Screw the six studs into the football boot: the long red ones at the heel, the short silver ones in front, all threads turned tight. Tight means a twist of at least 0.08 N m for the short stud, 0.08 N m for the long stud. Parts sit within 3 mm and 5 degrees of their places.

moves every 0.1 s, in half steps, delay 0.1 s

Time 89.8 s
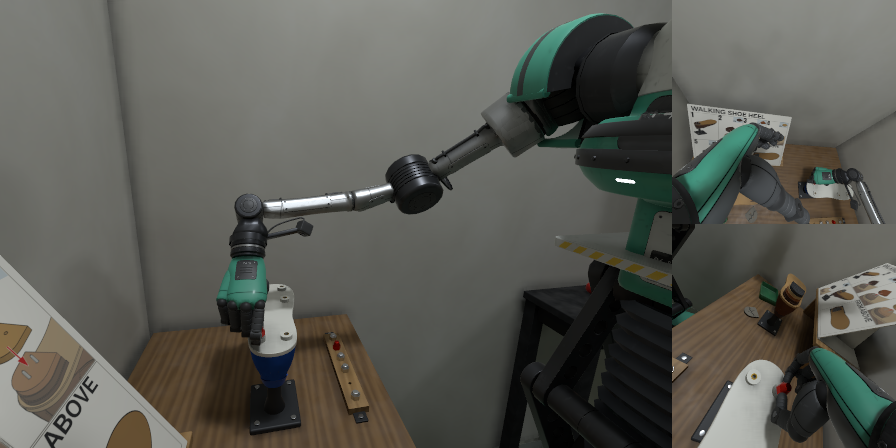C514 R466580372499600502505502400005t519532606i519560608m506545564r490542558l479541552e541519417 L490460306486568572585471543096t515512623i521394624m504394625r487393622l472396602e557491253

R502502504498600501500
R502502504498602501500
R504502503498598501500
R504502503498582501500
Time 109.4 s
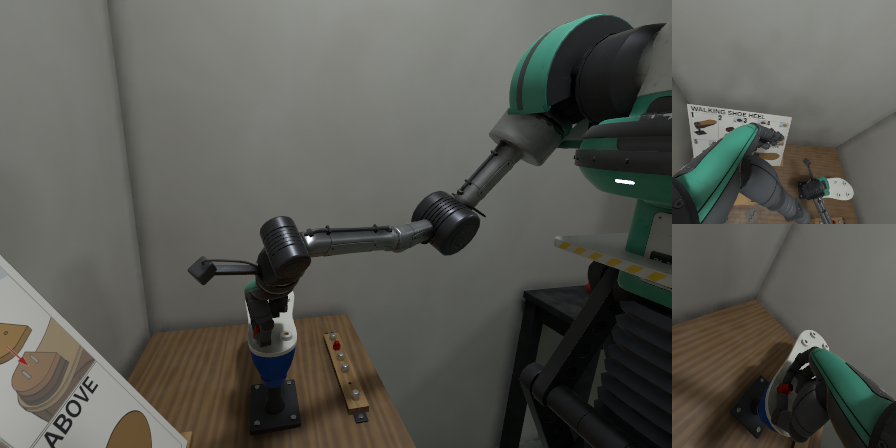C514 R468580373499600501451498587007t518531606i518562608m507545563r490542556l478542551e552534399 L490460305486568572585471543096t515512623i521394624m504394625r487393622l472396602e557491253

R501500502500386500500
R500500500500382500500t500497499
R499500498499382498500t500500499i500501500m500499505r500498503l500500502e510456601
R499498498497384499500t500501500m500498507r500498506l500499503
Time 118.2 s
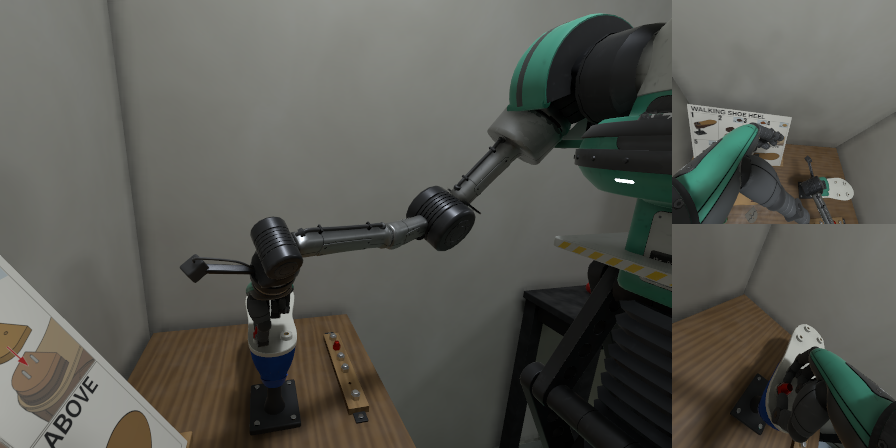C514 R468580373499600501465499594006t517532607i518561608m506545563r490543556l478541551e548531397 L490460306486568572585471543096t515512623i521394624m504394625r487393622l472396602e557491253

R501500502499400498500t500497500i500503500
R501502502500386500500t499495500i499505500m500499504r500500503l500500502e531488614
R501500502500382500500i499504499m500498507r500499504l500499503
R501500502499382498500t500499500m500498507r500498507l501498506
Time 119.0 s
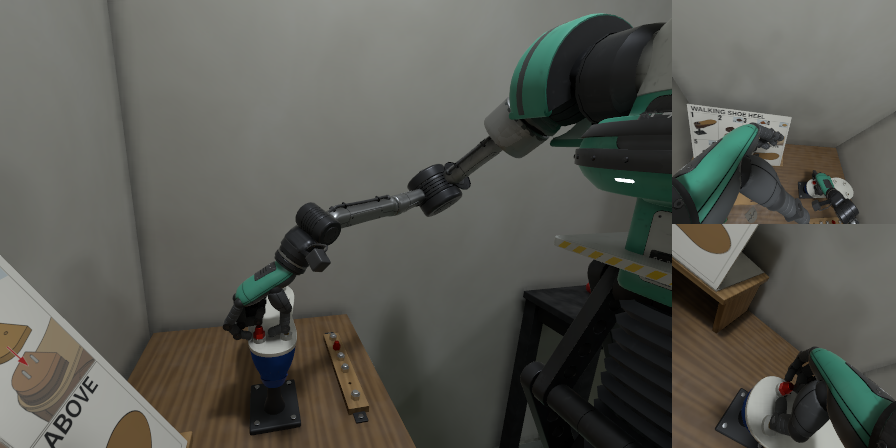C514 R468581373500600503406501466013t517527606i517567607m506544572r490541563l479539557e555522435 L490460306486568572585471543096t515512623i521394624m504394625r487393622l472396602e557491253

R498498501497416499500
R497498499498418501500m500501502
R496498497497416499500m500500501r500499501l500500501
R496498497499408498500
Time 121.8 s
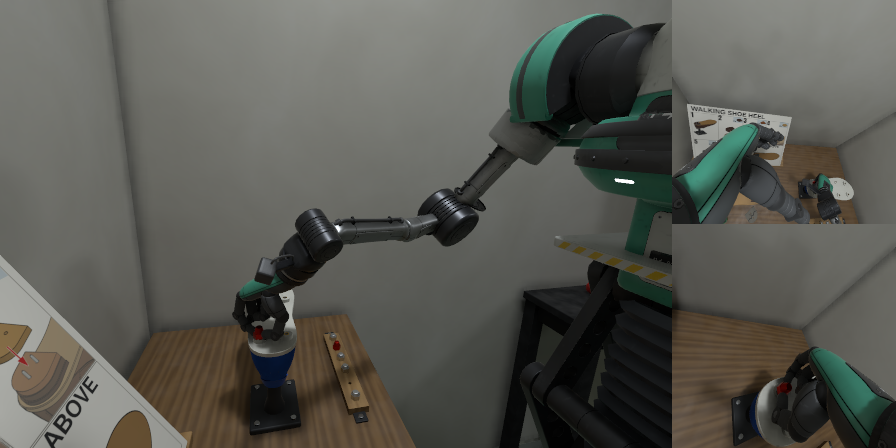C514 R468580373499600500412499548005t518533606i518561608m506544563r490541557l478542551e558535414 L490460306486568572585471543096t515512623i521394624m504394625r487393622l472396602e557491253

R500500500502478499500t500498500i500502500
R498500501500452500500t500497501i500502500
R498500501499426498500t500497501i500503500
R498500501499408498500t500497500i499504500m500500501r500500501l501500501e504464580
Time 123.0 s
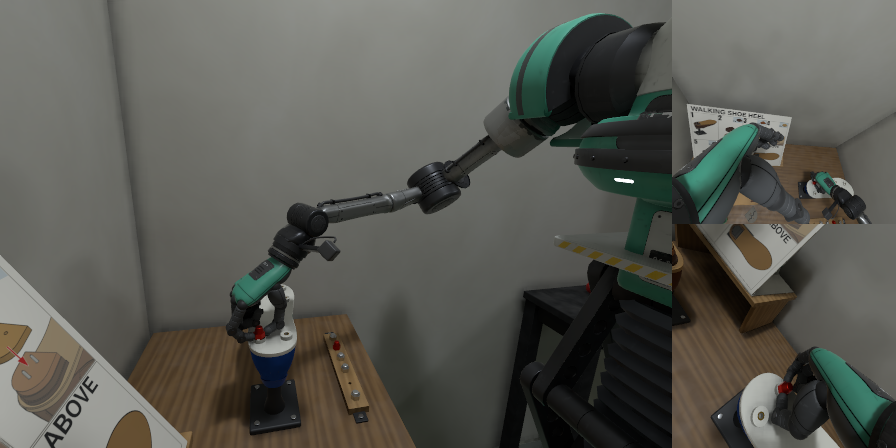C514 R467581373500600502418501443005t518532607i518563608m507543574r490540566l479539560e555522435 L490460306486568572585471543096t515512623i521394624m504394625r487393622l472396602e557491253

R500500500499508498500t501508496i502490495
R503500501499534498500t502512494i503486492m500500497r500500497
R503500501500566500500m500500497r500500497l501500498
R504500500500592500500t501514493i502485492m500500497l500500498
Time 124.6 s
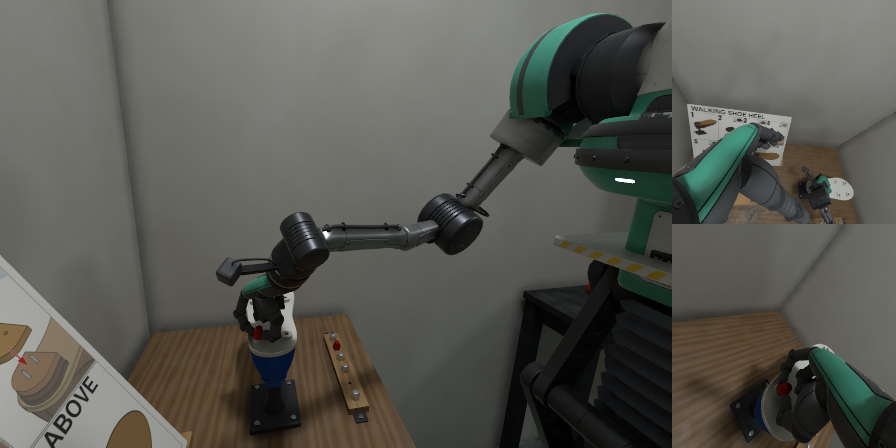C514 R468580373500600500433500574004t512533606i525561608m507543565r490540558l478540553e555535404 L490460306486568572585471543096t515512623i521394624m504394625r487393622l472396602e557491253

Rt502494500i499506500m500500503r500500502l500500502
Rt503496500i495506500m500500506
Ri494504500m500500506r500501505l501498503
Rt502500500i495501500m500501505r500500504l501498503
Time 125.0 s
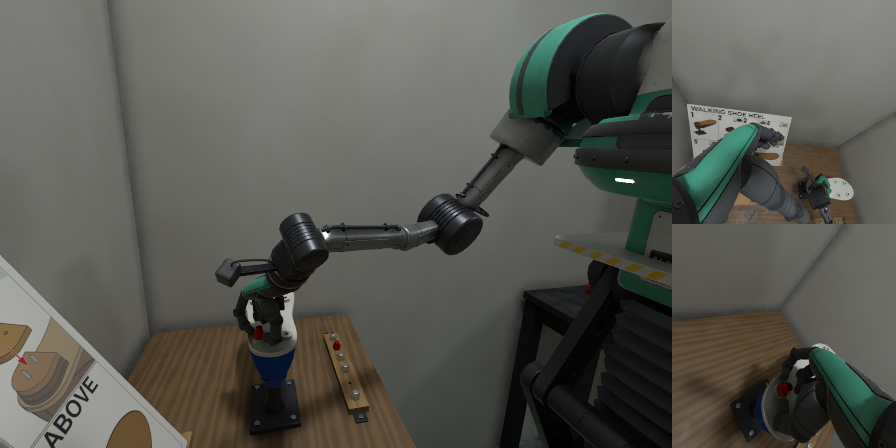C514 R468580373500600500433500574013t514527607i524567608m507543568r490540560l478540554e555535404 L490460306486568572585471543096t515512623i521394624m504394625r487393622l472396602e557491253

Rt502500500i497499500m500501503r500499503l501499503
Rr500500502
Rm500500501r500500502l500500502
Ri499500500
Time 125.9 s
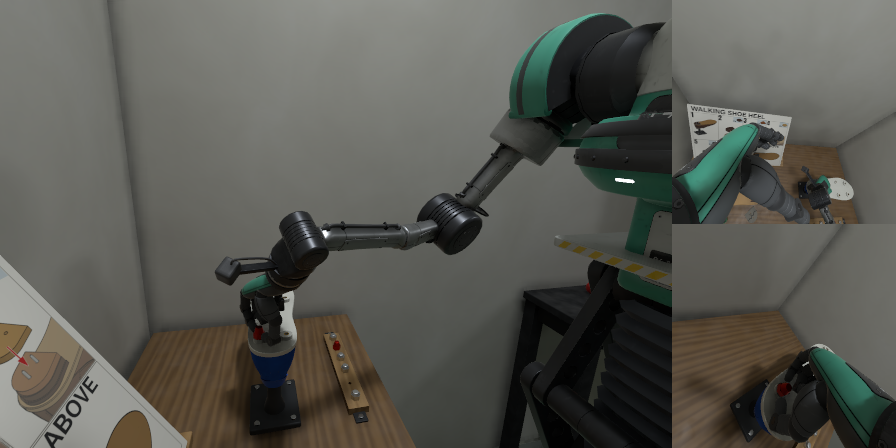C514 R468579373500600500433500574015t517526607i517568608m507544574r490540566l479539559e555535404 L490460306486568572585471543096t515512623i521394624m504394625r487393622l472396602e557491253

R516462525500492500500
R532474549499480498500
R546488571500464500500
R554498583500452500500
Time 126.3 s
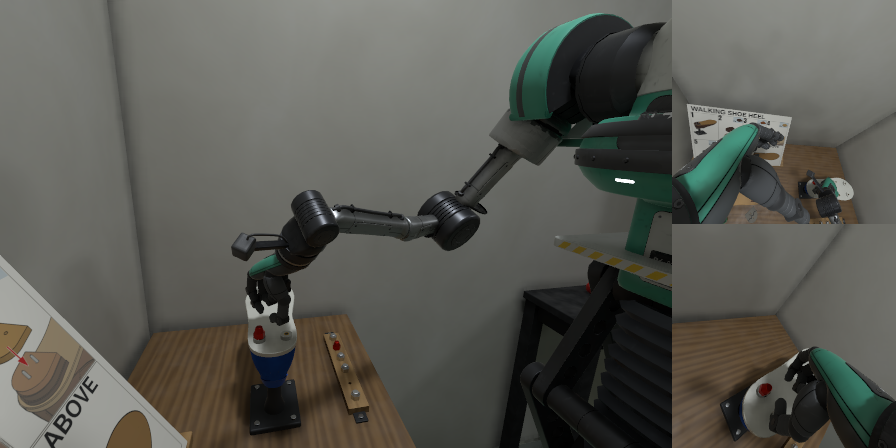C514 R472572378499600501427499569015t517525607i517568608m507544574r490540566l479539559e558535413 L490460305486568572585471543096t515512623i521394624m504394625r487393622l472396602e557491253

R559500587499448498500e578464634
R559500587499452498500e577444632
R558502586500460500500
R557512584500476500500
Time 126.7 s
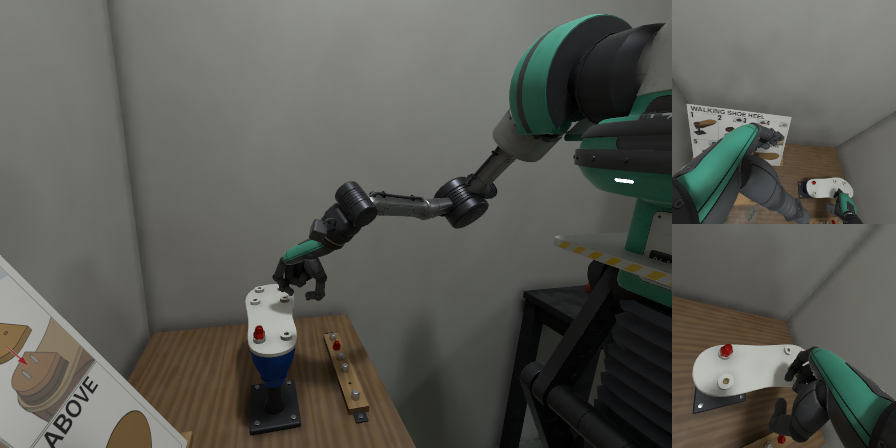C514 R484572397500600501408499538015t517525607i517568608m507544574r490540566l479539559e574529440 L490460306486568572585471543096t515512623i521394624m504394625r487393622l472396602e557491253

R555526580
R550548574
R543568564
R533584551
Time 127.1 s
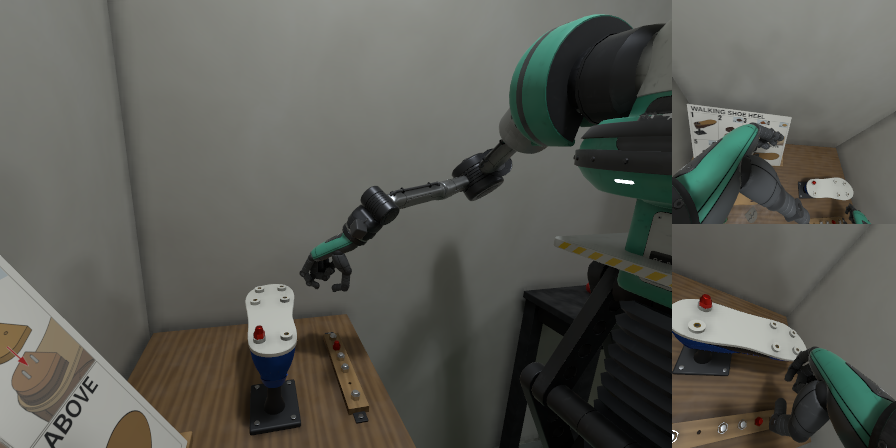C514 R496578413499600501404499528015t517525607i517568608m507544574r490540566l479539559e589516455 L490460306486568572585471543096t515512623i521394624m504394625r487393622l472396602e557491253

R523594535
R514596520e512528479
R509588509500500500500
R504574505
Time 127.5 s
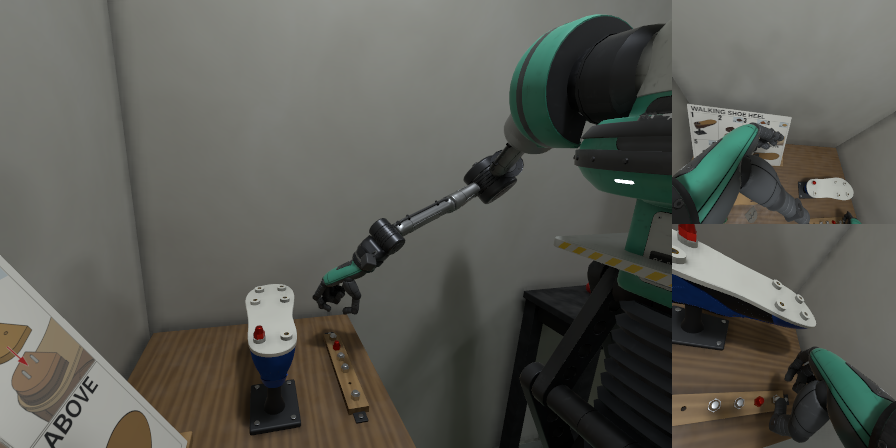C514 R501598422500600501404500528015t517525607i517568608m507544574r490540566l479539559e595519453 L490460306486568572585471543096t515512623i521394624m504394625r487393622l472396602e557491253

R503560501
R502542499
R500526500
R500512500
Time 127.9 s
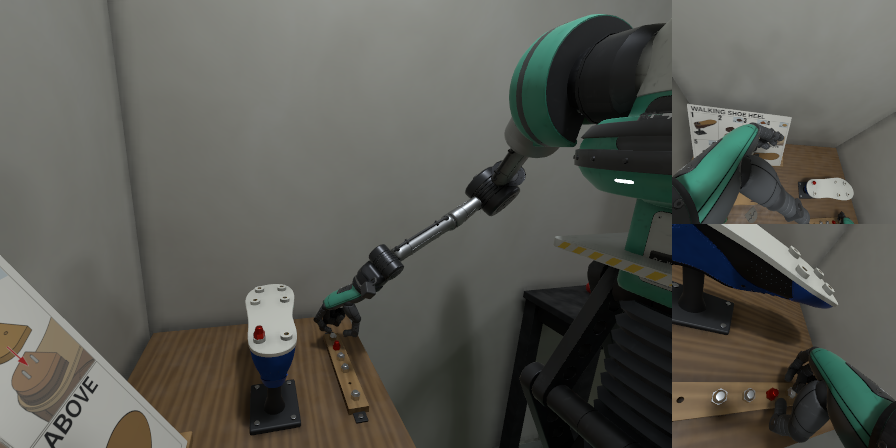C514 R502611422500600501404500528015t517525607i517568608m507544574r490540566l479539559e595525448 L490460306486568572585471543096t515512623i521394624m504394625r487393622l472396602e557491253

hold
hold
hold
R500502500
R500510500
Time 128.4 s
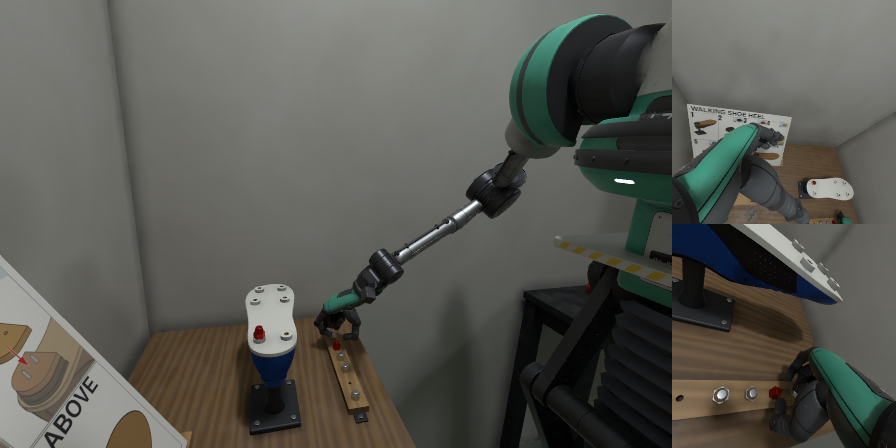C514 R502613422500600501404500528015t517525607i517568608m507544574r490540566l479539559e595526447 L490460306486568572585471543096t515512623i521394624m504394625r487393622l472396602e557491253

R500520500
R500526500
R499524498
R500520500
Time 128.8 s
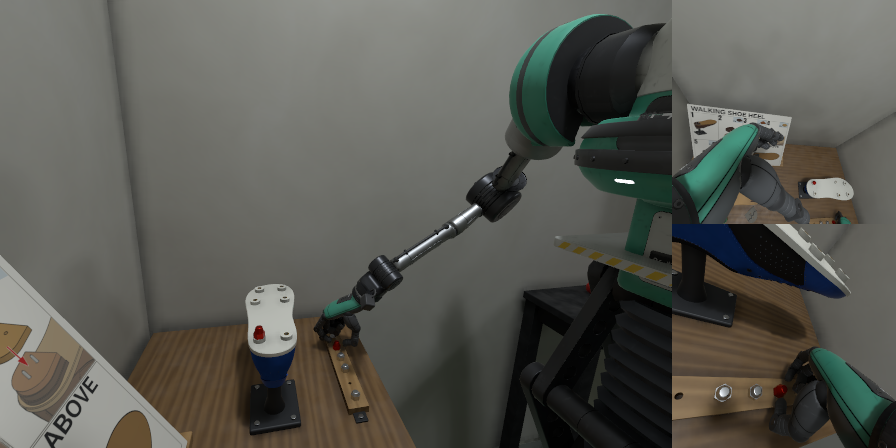C514 R502617422500600501404500528015t517525607i517568608m507544574r490540566l479539559e595528445 L490460306486568572585471543096t515512623i521394624m504394625r487393622l472396602e557491253

R501514502t500503500i500497500
R502506499t500505500i501494500
R500502500
Ri500495500
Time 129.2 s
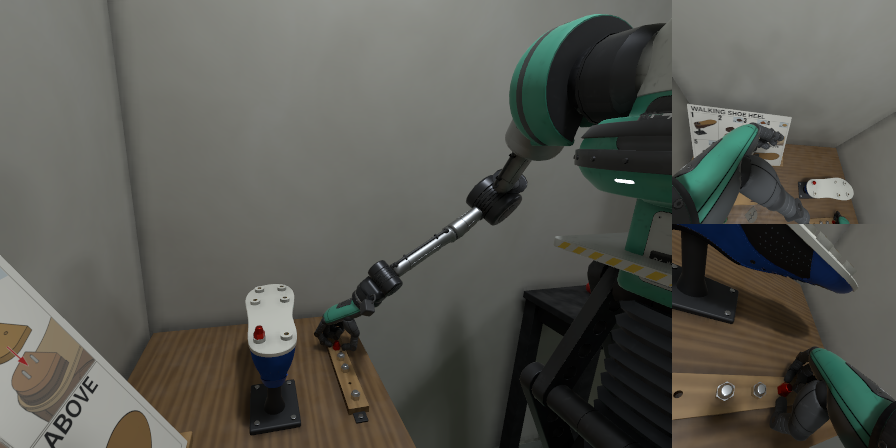C514 R502620422500600501404500528010t517529607i518564608m507544574r490540566l479539559e595529443 L490460306486568572585471543096t515512623i521394624m504394625r487393622l472396602e557491253

Rt500502500i500495500
Ri500495500
Ri500499500
Rt500501499i500499499m500500499r500501499
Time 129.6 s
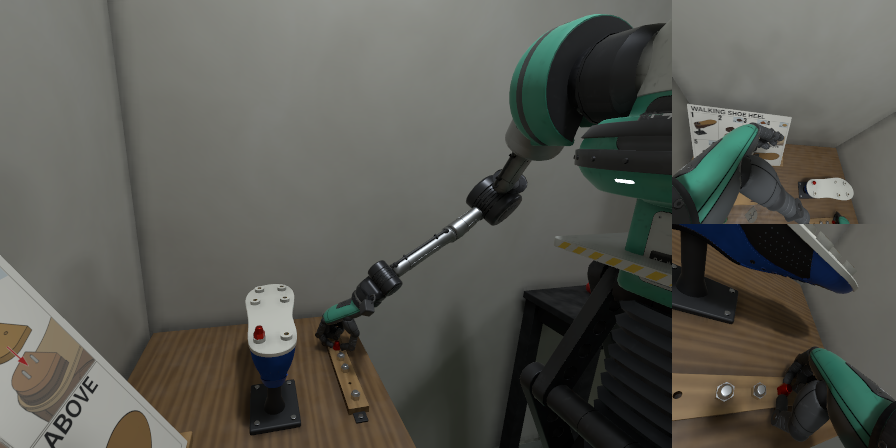C514 R502620422500600501404500528006t517530607i518560608m507544574r490540566l479539559e594529443 L490460306486568572585471543096t515512623i521394624m504394625r487393622l472396602e557491253

Rt501503498i501497498m500500497r500500497l501501498
Re515512484
Rt501503498i501495498m500500497r500500497l501501497e530528464
R502500499t500503499m500500497r500500497e533534452
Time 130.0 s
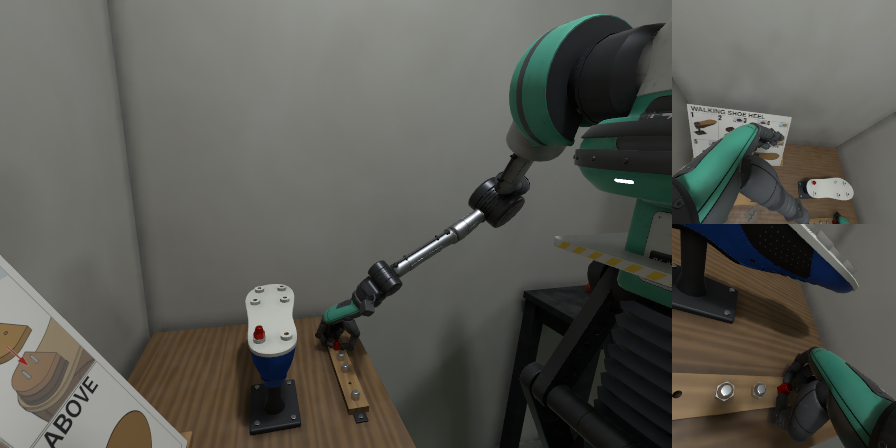C514 R502620423500600501404500528005t518532606i519560607m507544572r490540564l479539557e596530442 L490460306486568572585471543096t515512623i521394624m504394625r487393622l472396602e557491253

Rm500500497l500500498e530532446
Rm500500497r500500497l500500498e528532443
Rm500500497l500500498e524530438
R500498500e517522452
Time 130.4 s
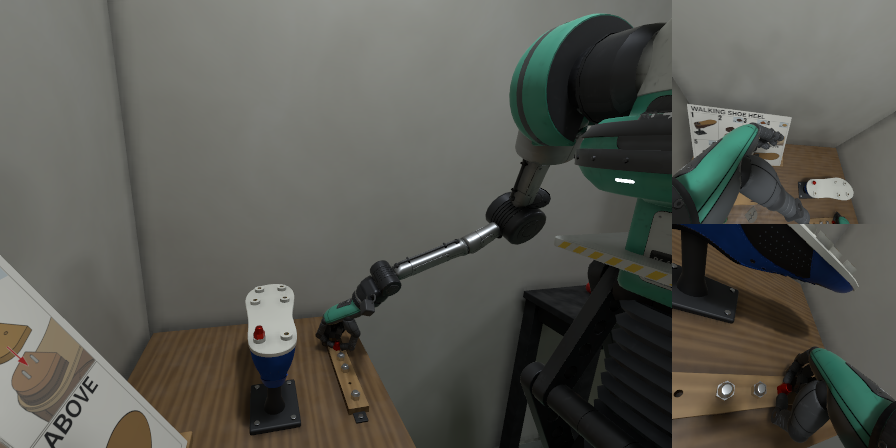C514 R502620422500600500404500528005t518532607i518560608m507544568r490540560l479540555e602537431 L490460306486568572585471543096t515512623i521394624m504394625r487393622l472396602e557491253

R500490500m500500497r500501498l500501498e510508478
R500480500
R500468500
R500454500
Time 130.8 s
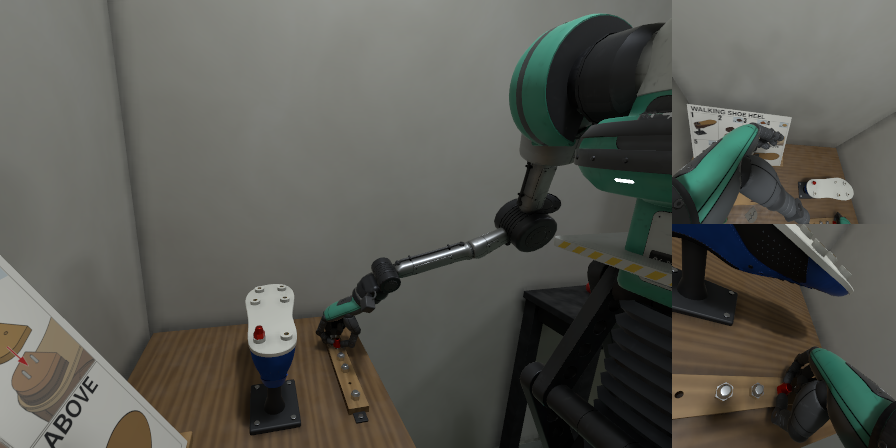C514 R502617422500600501404500528005t518532607i518560608m507544565r490541558l478541553e605540425 L490460306486568572585471543096t515512623i521394624m504394625r487393622l472396602e557491253

R501438502m500501499r500501499
R498420501500486500500
R496408497499460498500
R493406490499432498500
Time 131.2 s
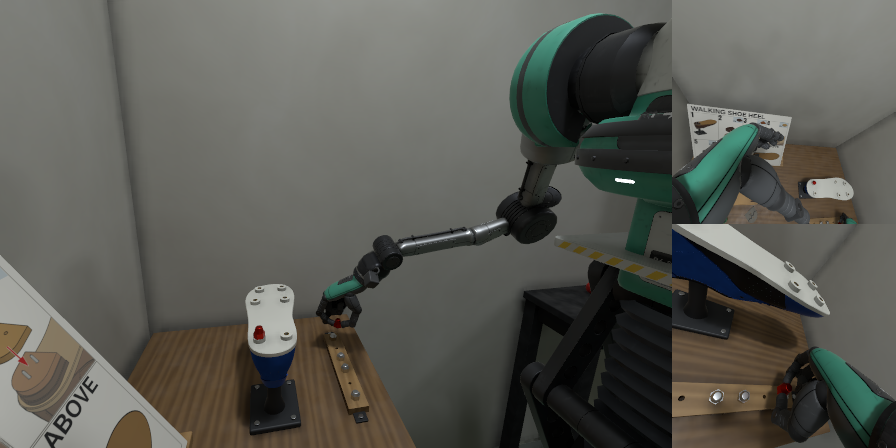C514 R502602422499600501402499520005t518532607i518560608m507545564r490542558l478541552e608537430 L490460306486568572585471543096t515512623i521394624m504394625r487393622l472396602e557491253

R491412480497412499500
R486424475497404499500
R482434471497406499500e411380588
R479444465498408501500e412414548
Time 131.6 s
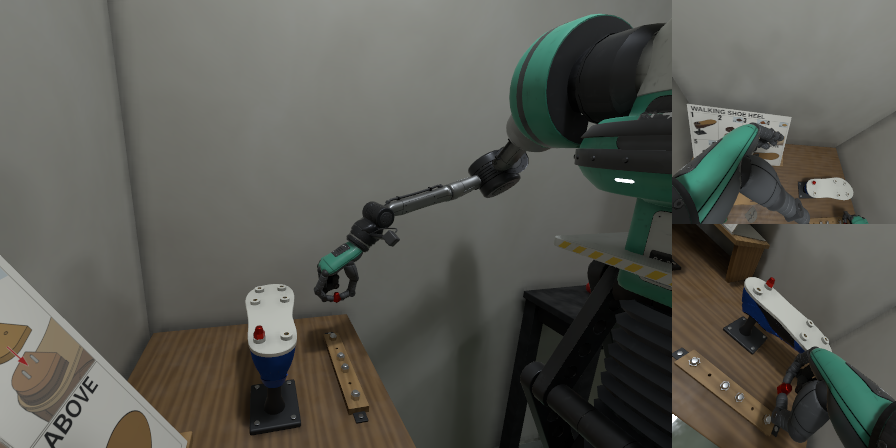C514 R500585418500600502409501458005t518532607i518560608m507545564r490542557l478541552e599515456 L490460306486568572585471543096t515512623i521394624m504394625r487393622l472396602e557491253

R476454458498406501500e416458513
R473458457499406498500e422510484
R473466453497406499500e422544461
R474478448497408499500e415552447
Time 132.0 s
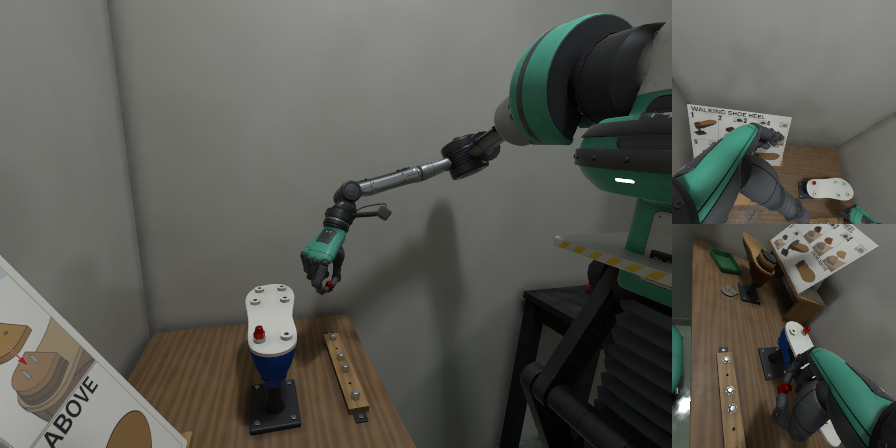C514 R495575410500600503456502410005t518532607i518560608m507545564r490542557l478541552e581505460 L490460306486568572585471543096t515512623i521394624m504394625r487393622l472396602e557491253

R472482445498406501500e404546432
R469488439499400498500
R468494431499396498500
R466496428500396500500
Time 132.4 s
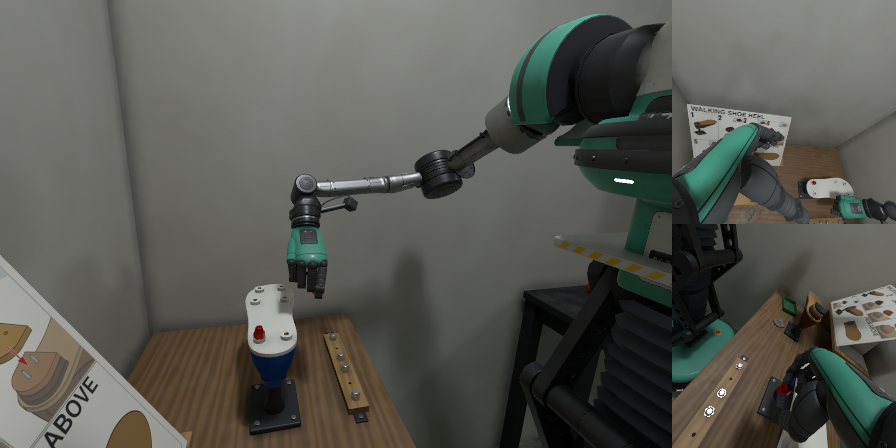C514 R489573398499600501527501404005t518532607i518560608m507545564r490542557l478541552e560515446 L490460306486568572585471544096t515512623i521394624m504394625r487393622l472396602e557491253

R468498427500400500500
R467498425500406500500
R470504432503422501500
R475512441503440501500
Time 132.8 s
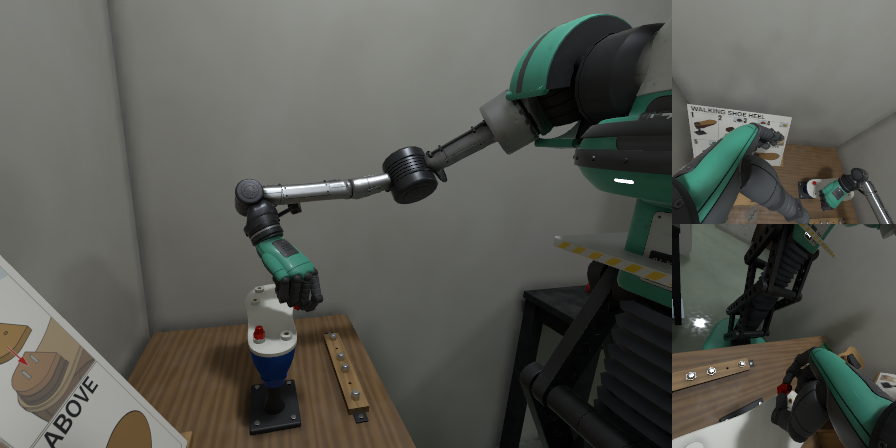C514 R481573382499600500584501446005t518532607i518560608m507545564r490542557l478541552e538514420 L490460306486568572585471544096t515512623i521394624m504394625r487393622l472396602e557491253

R482520462503462501500
R492522482501484502500
R498518496
R501510502
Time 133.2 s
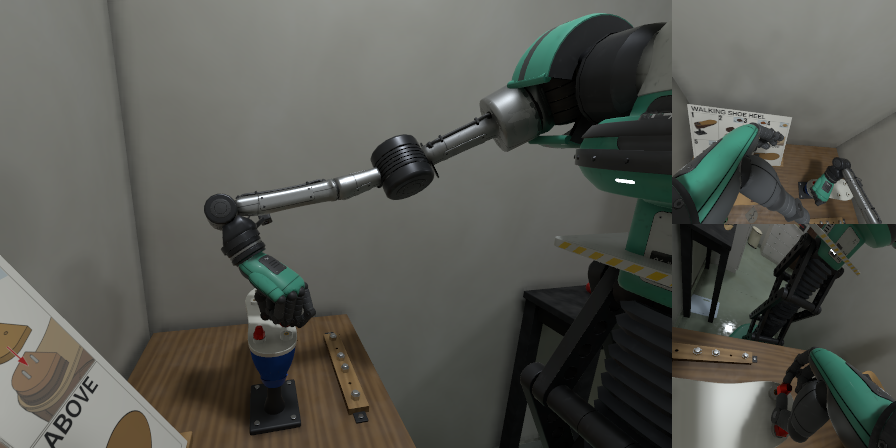C514 R478577375499600501595501467005t518532607i518560608m507545564r490542557l478541552e530509403 L490460305486568572585471543096t515512623i521394624m504394625r487393622l472396602e557491253

hold
hold
hold
hold
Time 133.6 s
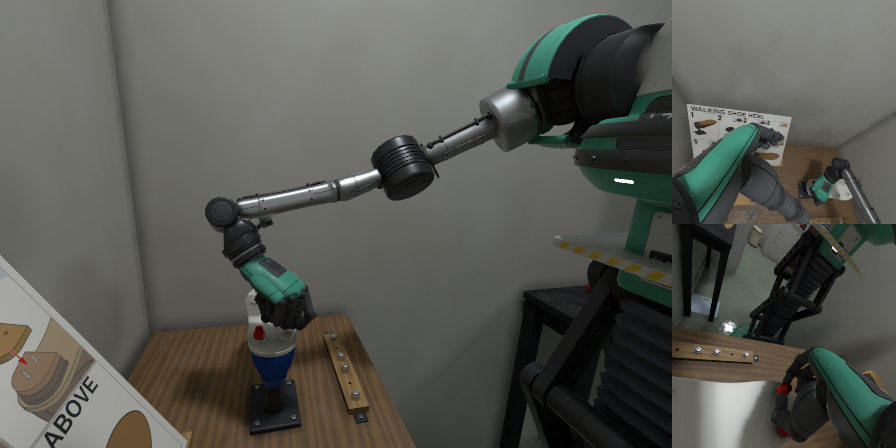C514 R478577375499600501594502467005t518532607i518560608m507545564r490542557l478541552e530509402 L490460306486568572585471543096t515512623i521394624m504394625r487393622l472396602e557491253

R502506499
R503510496
R501510497
R500508500
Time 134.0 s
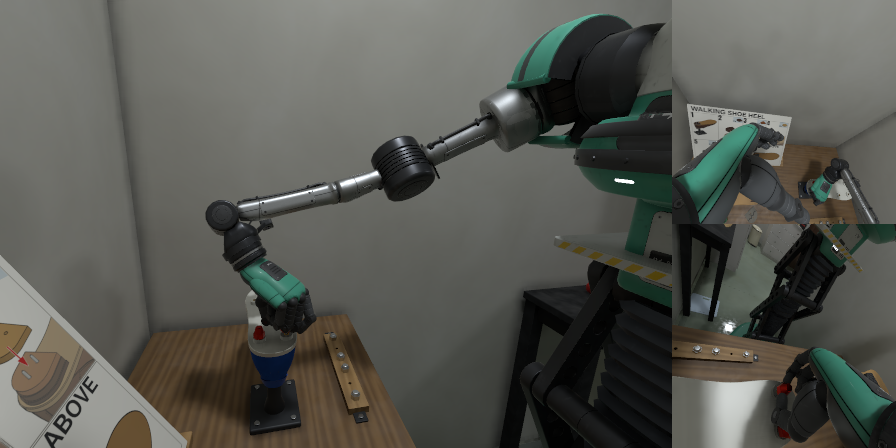C514 R479579374499600501594502467005t518532607i518560608m507545564r490542557l478541552e530509402 L490460306486568572585471543096t515512623i521394624m504394625r487393622l472396602e557491253

R500506500
R500506500500504500500
R499504498500526500500
R497504499500554500500t499502499r500501500
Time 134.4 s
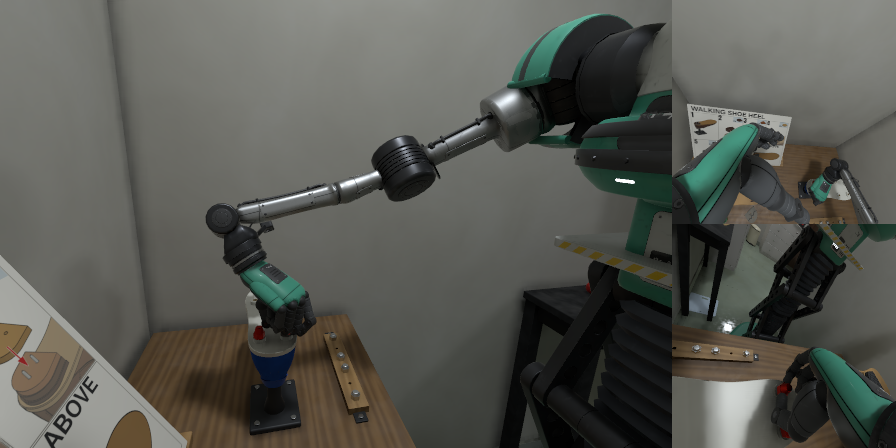C514 R479580375499600501593502464005t518532607i518560607m507545564r490542557l478541552e530509401 L490460306486568572585471543096t515512623i521394624m504394625r487393622l472396602e557491253

R498504501500582500500
R498504501500604500500
R497502504500616500500e573548600
R497502504500618500500
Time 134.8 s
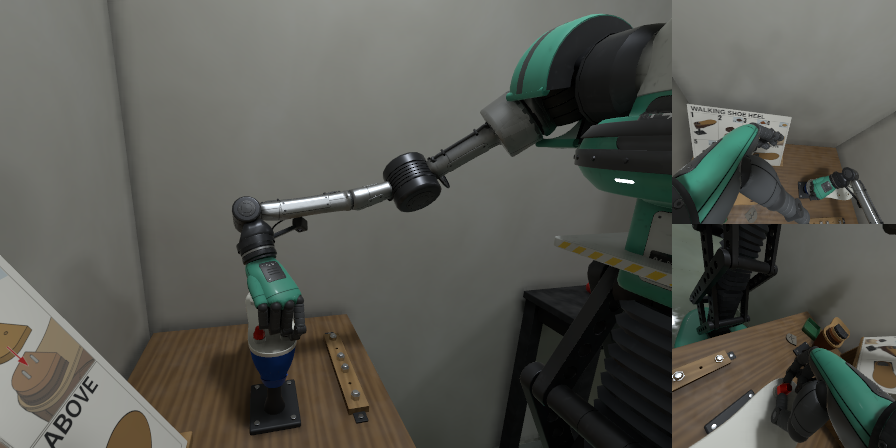C514 R478580375499600502553502415005t518532607i518560607m507545564r490542558l478541552e537517414 L490460306486568572585471543096t515512623i521394624m504394625r487393622l472396602e557491253

R499502503498616501500
R500502504499616503500
R502502504501614502500
R501502502498610501500e577532523
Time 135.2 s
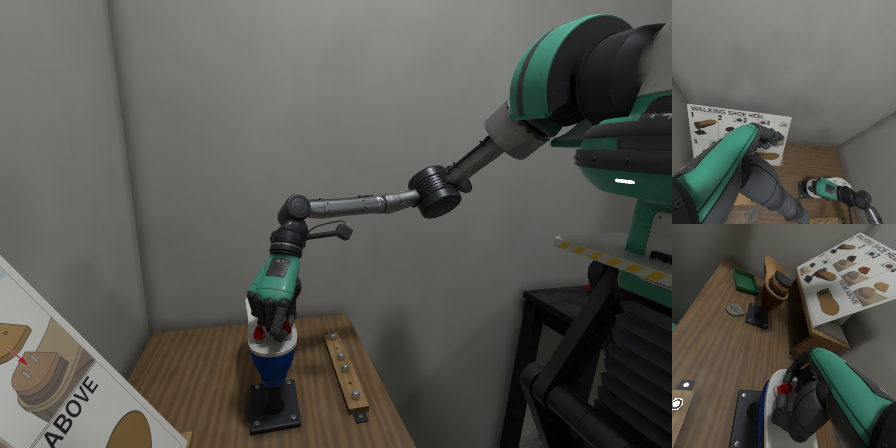C514 R478580375500600503470502405005t518532607i518560608m507545564r490542558l478541552e555524432 L490460306486568572585471543096t515512623i521394624m504394625r487393622l472396602e557491253

R501500502498594501500
R501500502499574503500e548532489
R501500502501542502500
R500500500500516500500
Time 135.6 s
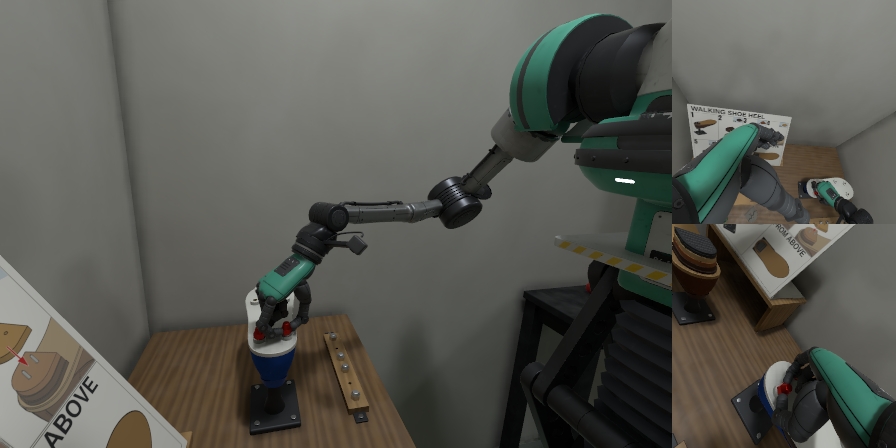C514 R478580375499600501420500440005t517532607i518560608m507545564r490542558l478541552e568530434 L490460306486568572585471543096t515512623i521394624m504394625r487393622l472396602e557491253

hold
hold
hold
R500500500500494500500t500501499i500498499
R499500498500474500500t500499500i500501500
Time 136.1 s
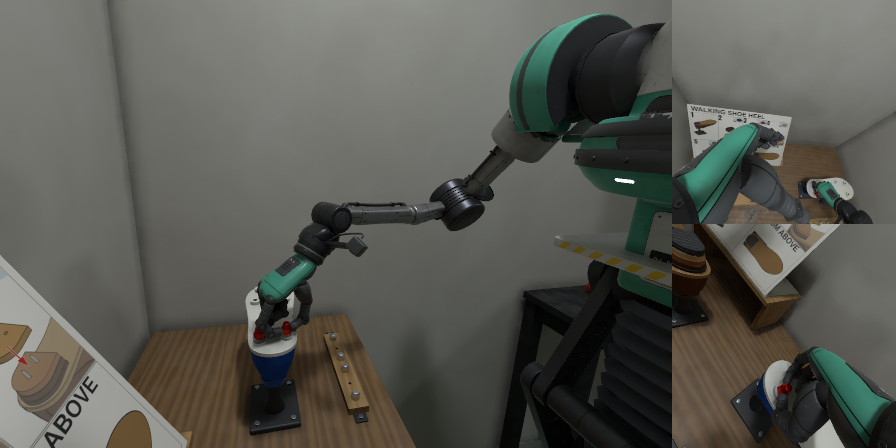C514 R478580375500600501418500442005t517532607i518560608m507545564r490542558l478541552e569531434 L490460306486568572585471543096t515512623i521394624m504394625r487393622l472396602e557491253

R499500498500448500500t500498500
R499502498500422500500t500498500i500502500
R499502498500402500500t500497501i500503500e439478482
R499498498499392498500t499495502i499504500
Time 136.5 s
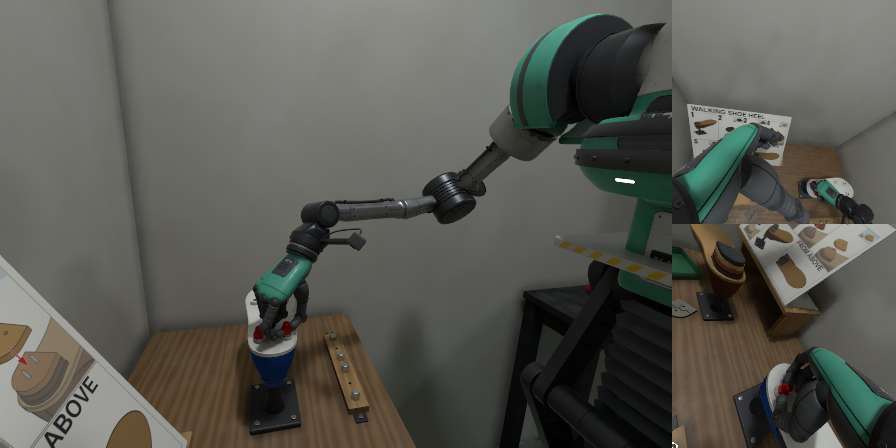C514 R478580375500600502444501417008t518530607i518562608m507545564r490542558l478541552e563527435 L490460306486568572585471543096t515512623i521394624m504394625r487393622l472396602e557491253

R500498496499386498500t499496500i499504500
R501496497497386499500t500499499m500499503r500500502l500500502
R501498497499386498500m500500506r500500503
R501498497500384500500r500500504l501499505
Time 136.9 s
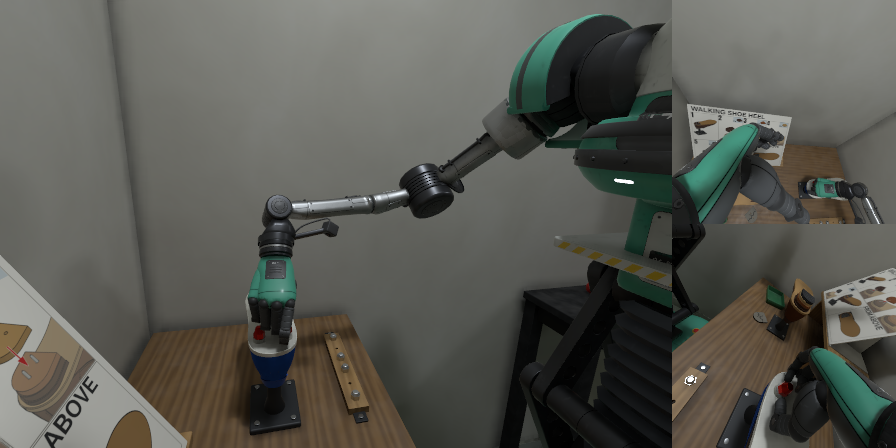C514 R478581375499600502522502403014t517526607i517566608m507545564r490542558l478541553e547522425 L490460306486568572585471544096t515512623i521394624m504394625r487393622l472396602e557491253

R503496496500386500500t500503500i500498500m499500508r500498507l501498506
R501496497501404497500t500503499i500497499m499499505r500498505
R502496499501428497500t500502500i500498500r500498504
R502496499502460499500t500504500i501495500m500500501
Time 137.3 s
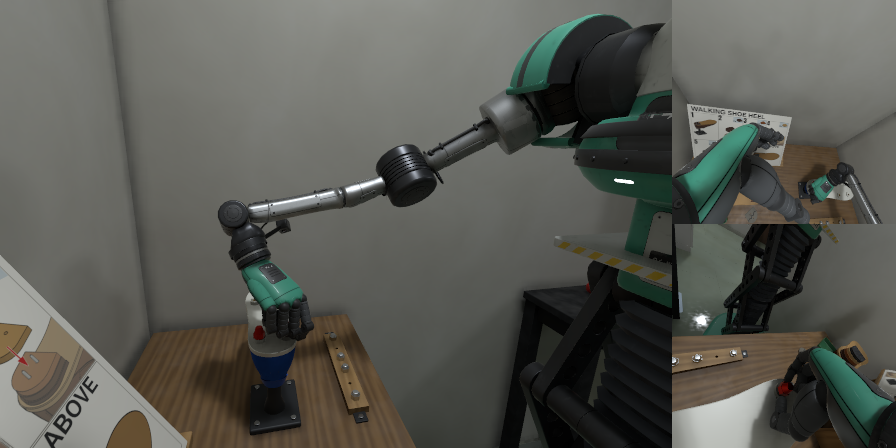C514 R478581375499600501585501448011t517528607i517565608m506544573r490541565l479539559e532512405 L490460306486568572585471543096t515512623i521394624m504394625r487393622l472396602e557491253

hold
Ri501495500
R501500502502504499500t500502500i500499500
R501500502502522499500t500499499i500498499
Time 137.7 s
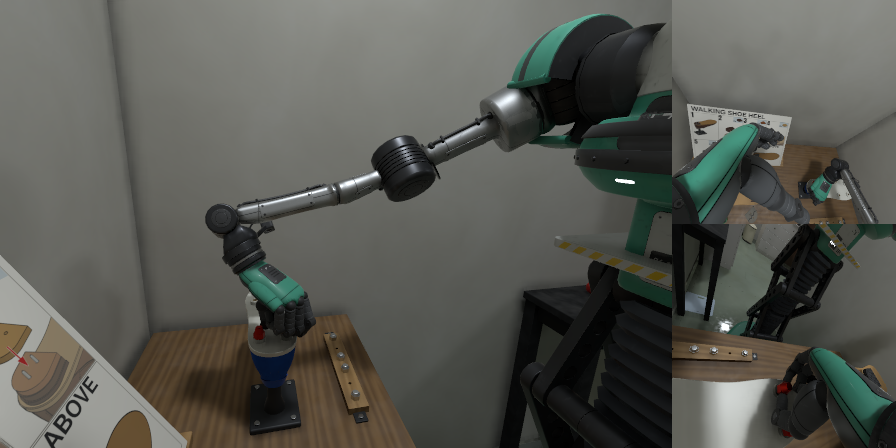C514 R478580375499600501593501464006t517532607i518562608m506544574r490540566l479539560e530509400 L490460306486568572585471543096t515512623i521394624m504394625r487393622l472396602e557491253

R500500500500548500500t501502498i501495497m500500498r500501498l500501498
R499500503500578500500t501505497i501492496m500500497r500500497l501500497
R498500505501600502500t501507497m500500497
R498500505501612502500t501508497i501492497m500500497r500500497l501500497
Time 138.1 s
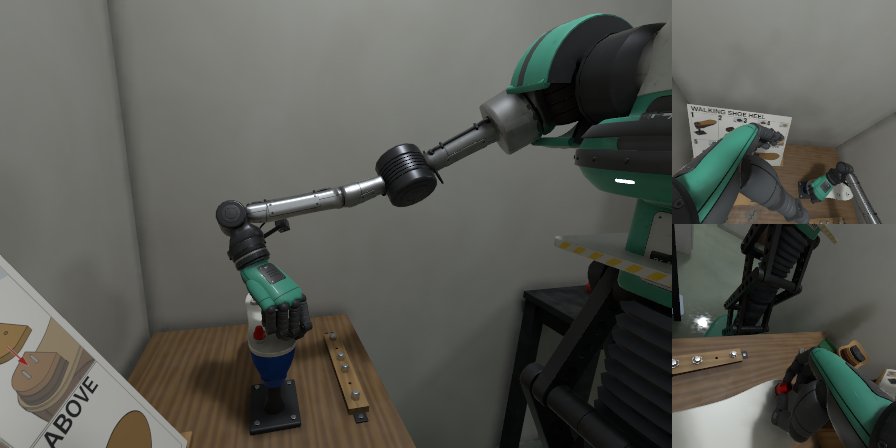C514 R478580374500600502576502435005t517532606i519560607m506544572r490540565l479539558e534514409 L490460305486568572585471543096t515512623i521394624m504394625r487393622l472396602e557491253

R500498504498614501500m500500497r500500497e584542595
R503498505498614501500m500500497r500500497l500500497
R503500505499614503500m500500497r500500497l500500498
R502500504499612503500m500500497l500500498
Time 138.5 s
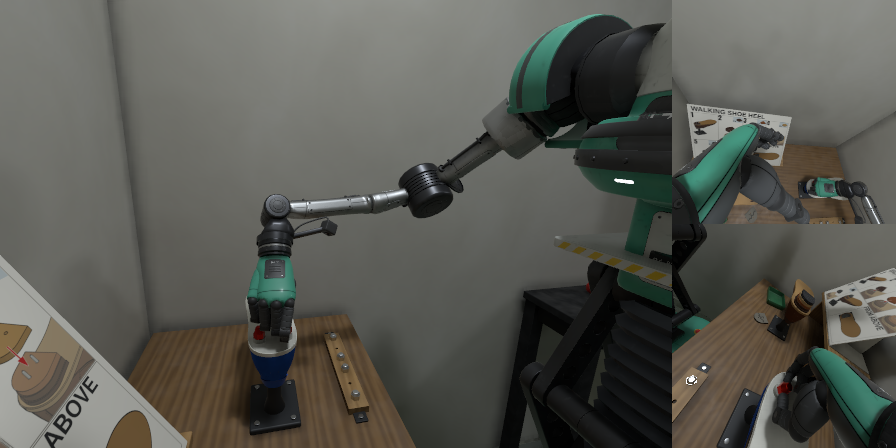C514 R478580375500600503502503400004t517533606i518560608m506544569r490540561l479539555e550523428 L490460306486568572585471543096t515512623i521394624m504394625r487393622l472396602e557491253

R504498503499610503500m500500497r500501497l500501498
R505498502498594501500e558522515
R504498500499574503500t501505498i501493497m500500498
R502500499501544502500t501502499i501497499m500501500r500500501
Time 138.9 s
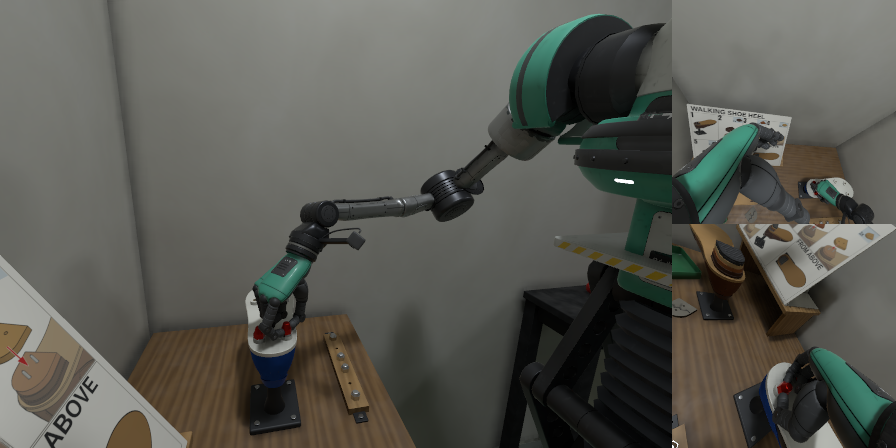C514 R478580376500600501431501427004t517533606i518560608m506544565r491540558l479540552e565527436 L490460306486568572585471543096t515512623i521394624m504394625r487393622l472396602e557491253

R502498499501514502500t500499500i500500499m500500501l500499501
R502500499500482500500i500501500r500499501
R502500499500452500500t500498499i500501499
R499500498500426500500t500497500i500502500
